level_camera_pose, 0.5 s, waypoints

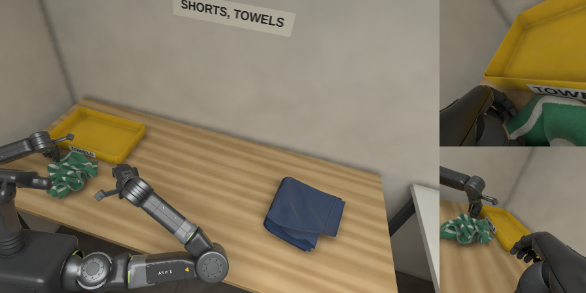R -303 828 639, -32 92 23, -36 -34 87, 69, tips 15 4 125, 21 89 125, 4 89 125, -13 89 122, -27 90 109. L -678 994 907, 0 100 0, 50 0 -86, 34, tips 15 -22 124, 21 -71 125, 4 -71 125, -13 -70 122, -28 -73 109. Base. Camera 1010, 5 69 72, 100 -8 0
R424707410468592523464466587069t500500500i500500500m500500500r500500500l500500500 L331748477500600500550500414034t500500500i500500500m500500500r500500500l500500500 B500500500

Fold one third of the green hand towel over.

Rt501500500l500501500 L331749477500600500550500414007t502483498i500511498m500508499r500509500l500509500
